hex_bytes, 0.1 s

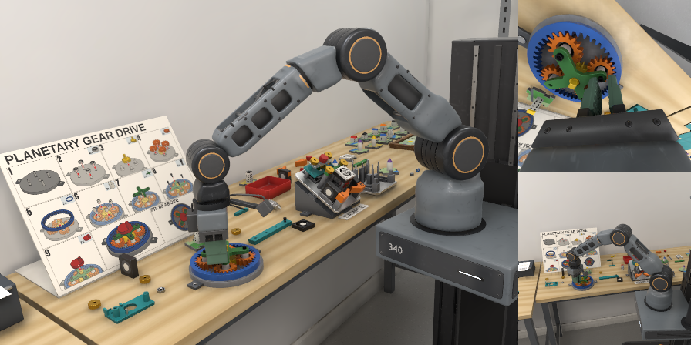R -110 427 868, 0 100 0, 7 0 -100, 14. Base. Camera 482, -2 29 96, 100 7 0

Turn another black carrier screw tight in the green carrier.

8648077FD800800800D9E800800800
